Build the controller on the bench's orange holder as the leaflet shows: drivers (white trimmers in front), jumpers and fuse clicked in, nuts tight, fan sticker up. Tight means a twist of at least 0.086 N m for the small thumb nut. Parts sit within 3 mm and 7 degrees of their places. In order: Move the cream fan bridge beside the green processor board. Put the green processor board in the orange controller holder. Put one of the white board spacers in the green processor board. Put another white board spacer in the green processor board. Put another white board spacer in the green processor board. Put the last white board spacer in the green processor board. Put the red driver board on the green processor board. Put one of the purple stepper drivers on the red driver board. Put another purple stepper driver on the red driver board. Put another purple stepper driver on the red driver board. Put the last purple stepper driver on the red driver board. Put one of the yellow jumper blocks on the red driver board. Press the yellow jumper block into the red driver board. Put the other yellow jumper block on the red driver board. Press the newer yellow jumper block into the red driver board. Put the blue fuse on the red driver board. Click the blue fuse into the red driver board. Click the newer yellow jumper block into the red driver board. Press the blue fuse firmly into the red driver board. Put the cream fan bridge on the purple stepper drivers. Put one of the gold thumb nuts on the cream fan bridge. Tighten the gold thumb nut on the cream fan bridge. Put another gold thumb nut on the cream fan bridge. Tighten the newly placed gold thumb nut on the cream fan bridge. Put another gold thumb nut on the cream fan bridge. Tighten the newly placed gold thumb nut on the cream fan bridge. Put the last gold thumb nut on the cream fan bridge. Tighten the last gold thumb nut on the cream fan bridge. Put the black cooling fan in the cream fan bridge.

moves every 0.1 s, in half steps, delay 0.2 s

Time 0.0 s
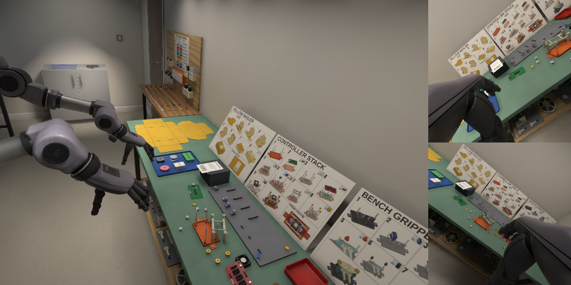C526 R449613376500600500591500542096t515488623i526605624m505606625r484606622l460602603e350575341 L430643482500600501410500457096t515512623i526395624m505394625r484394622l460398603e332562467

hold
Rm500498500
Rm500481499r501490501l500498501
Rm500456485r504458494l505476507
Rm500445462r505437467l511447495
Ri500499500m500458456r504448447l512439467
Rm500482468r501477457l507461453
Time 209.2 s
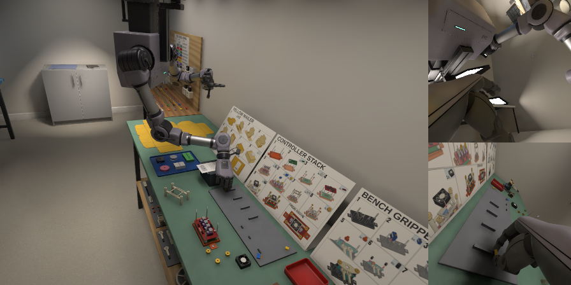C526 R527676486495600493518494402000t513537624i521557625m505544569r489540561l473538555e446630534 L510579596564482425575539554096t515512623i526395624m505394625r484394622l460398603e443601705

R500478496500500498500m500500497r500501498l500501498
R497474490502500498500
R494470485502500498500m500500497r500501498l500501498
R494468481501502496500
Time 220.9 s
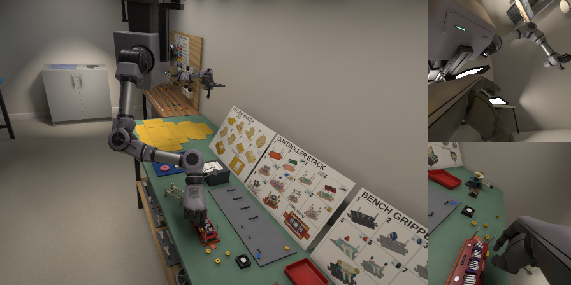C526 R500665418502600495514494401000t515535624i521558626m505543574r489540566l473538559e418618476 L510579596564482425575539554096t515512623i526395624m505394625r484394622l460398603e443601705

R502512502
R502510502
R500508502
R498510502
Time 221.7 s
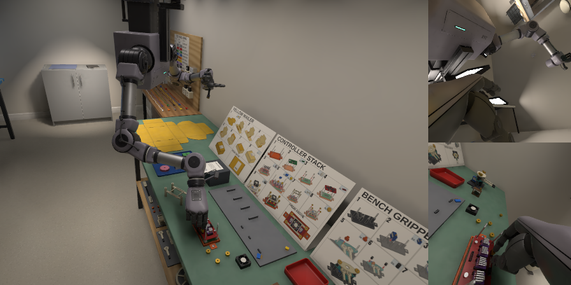C526 R502668419503600493514493401000t515535624i521556625m505543574r489540566l473538559e421620480 L510579596564482425575539554096t515512623i526395624m505394625r484394622l460398603e443601705

R495520511
R491518507i500502501
R493512505i500502501
R497504504
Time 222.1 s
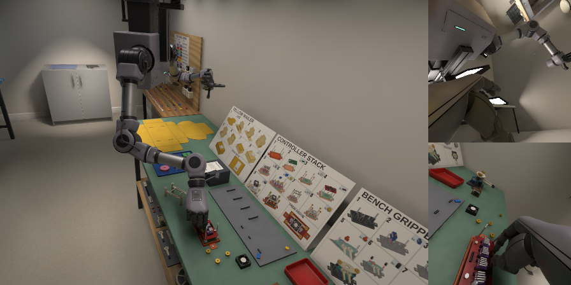C526 R502669419503600493514492401000t515535624i521557625m505543574r489540566l473538559e421621481 L510579596564482425575539554096t515512623i526395624m505394625r484394622l460398603e443601705

R498496502
R498488498
R493478491
R488476485i500499500
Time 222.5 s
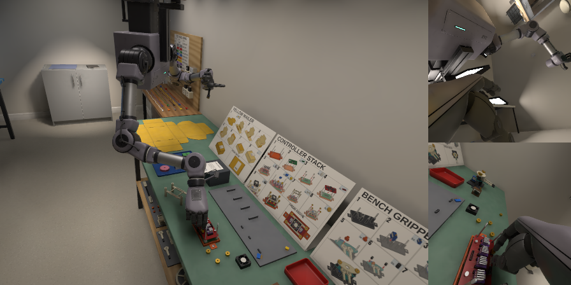C526 R501668420503600494514494401001t515535624i521559626m505543574r489540566l473538559e420621480 L510579596564482425575539554096t515512623i526395624m505394625r484394622l460398603e443601705

R490486487
hold
hold
R500500502
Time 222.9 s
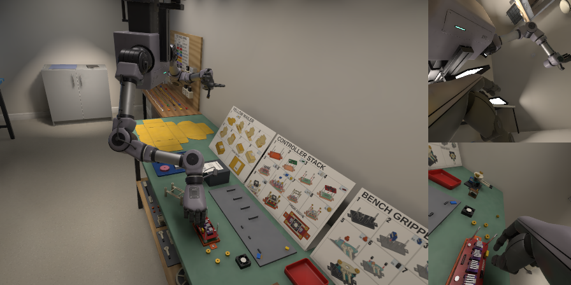C526 R500664418502600494514494401001t515535624i521559626m505543574r489540566l473538559e418618476 L510579596564482425575539554096t515512623i526395624m505394625r484394622l460398603e443601705

R500498500
R500492500
R500482500
R500466500
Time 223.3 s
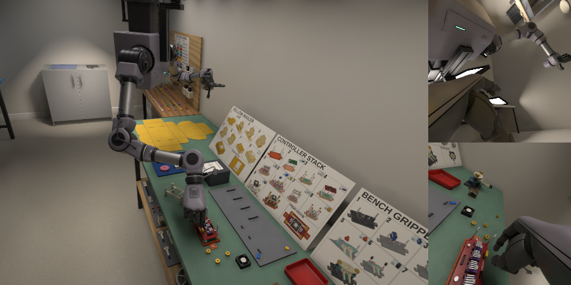C526 R500664418502600494514494401000t515535624i521558626m505543574r489540566l473538559e418618476 L510579596564482425575539554096t515512623i526395624m505394625r484394622l460398603e443601705

R500456500
R500464498
R500474500
R500488500
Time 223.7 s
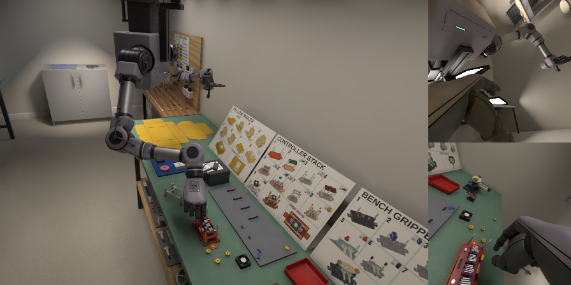C526 R500657418503600494514494401000t515535624i521558626m505543574r489540566l473538559e417616473 L510579596564482425575539554096t515512623i526395624m505394625r484394622l460398603e443601705

hold
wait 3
Rt500499500i500502500
Rt500489502i501514503
Rt500472503i503530503
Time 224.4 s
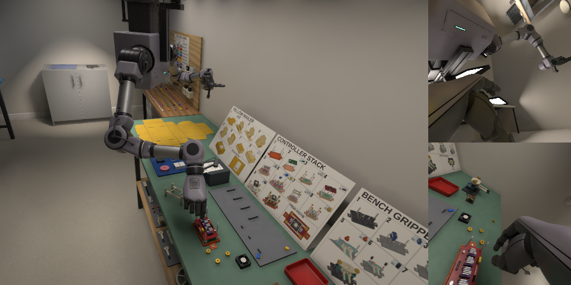C526 R500654418502600494514494401000t515535624i521558626m505543574r489540566l473538559e417614471 L510579596564482425575539554096t515512623i526395624m505394625r484394622l460398603e443601705

Rt500461500i504540499
Rt500464496i503532496
hold
Ri501507498
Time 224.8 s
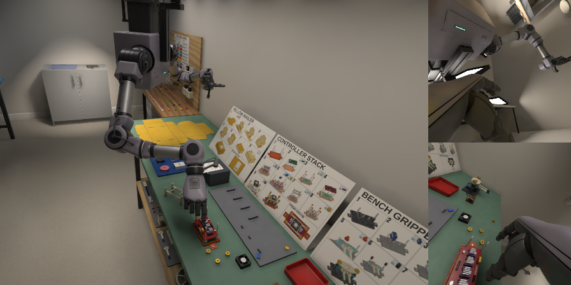C526 R500654418502600494514494401049t515504627i525593628m505543574r489540566l473538559e417614471 L510579596564482425575539554096t515512623i526395624m505394625r484394622l460398603e443601705

hold
hold
hold
R500490500t501506501i500499500
R500480500t501510501i500496501
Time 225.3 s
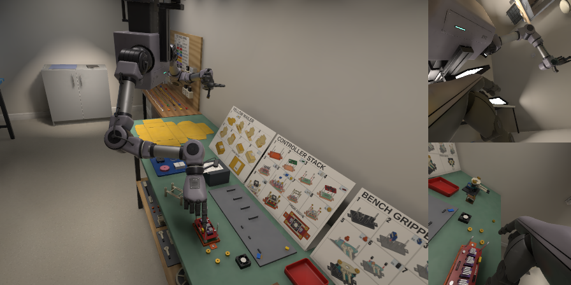C526 R500654418502600494514494401071t515488623i526605625m505543574r489540566l473538559e417614471 L510579596564482425575539554096t515512623i526395624m505394625r484394622l460398603e443601705

R500476500t500512501i499493501
R500478500t500511499i499491501
R500486500t500511493i499490500
Rt500511489i499490497
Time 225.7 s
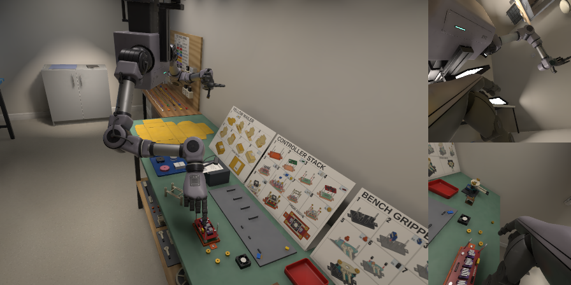C526 R500651418502600494514494401059t515498624i525601626m505543574r489540566l473538559e416613470 L510579596564482425575539554096t515512623i526395624m505394625r484394622l460398603e443601705

Ri499490492
Rt500504494i499490488
Rt500502500i500494497
Rt500500499i500501499 B500499503
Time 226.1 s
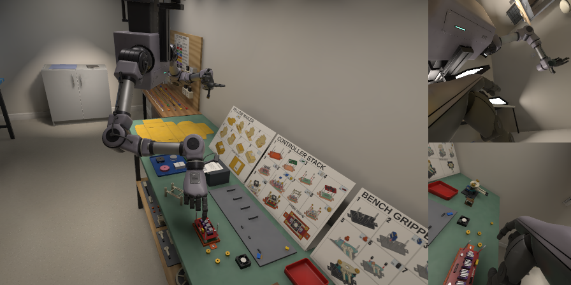C526 R500649418502600494514494401038t515512614i524586623m505543574r489540566l473538559e416612469 L510579596564482425575539554096t515512623i526395624m505394625r484394622l460398603e443601705

Rt500501497i500499497 B502496513
Rt500503500i500496499 B504491529
Rt501514498i499485496m500500497r500500498l500500498 B507486546
Rt500500498i500500497m500501500r500500501l500500501 B510483558
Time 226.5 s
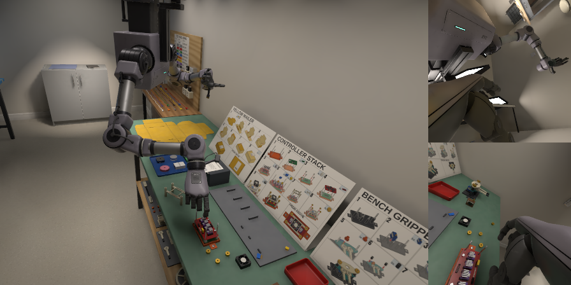C526 R502649418502600494515494401034t516513612i524582617m505543574r489540566l473538559e418612468 L509579597565482426574539555096t515512623i526395624m505394625r484394622l460398603e442601705

Rt500502499i500499499m500501500r500499500l500499500 B511480566
Rt500506498i500495498m500500498r500500498l500500499 B511480568
Rt500496500i501503499m500499501r500500501l500500501 B511480566
Rt500501499i500499498m500499500r500501500l500501499 B510482559
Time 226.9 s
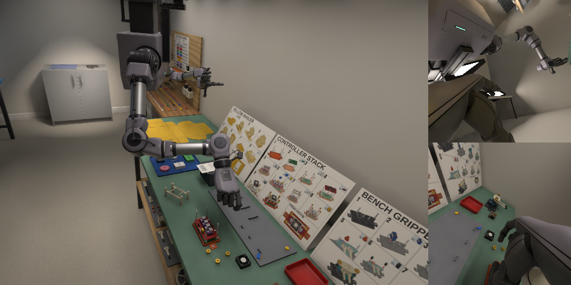C526 R531649427503600495531494405027t516518610i523576613m505544573r489540566l473537559e439612462 L509579604576482437564539566096t515512623i526395624m505394625r484394622l460398603e425601700

Rt500492500i501507499m500500502r500500502l500500501 B508486548
B505491533
B502496514
hold
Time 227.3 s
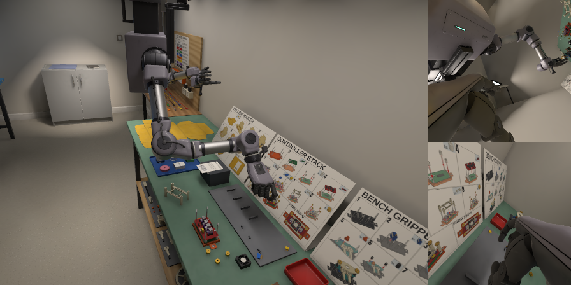C526 R560649441504600495547494412025t516519610i523575612m505543573r489540565l473538559e464612460 L507579612586482452551539577096t515512623i526395624m505394625r484394622l460398603e407601691

hold
hold
hold
hold
